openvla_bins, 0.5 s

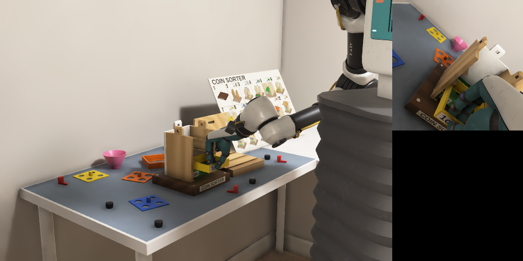R 56 97 1385, -12 91 40, -76 -34 55, 0, tips 15 39 124, 24 53 125, 5 53 125, -10 43 56, -22 42 51. Base. Camera 516, -1 -97 -24

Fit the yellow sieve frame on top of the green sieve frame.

95 123 155 128 128 128 0 128 128 128 128 128 128 128 128 128 128 128 128 128 128 128 128 128 128
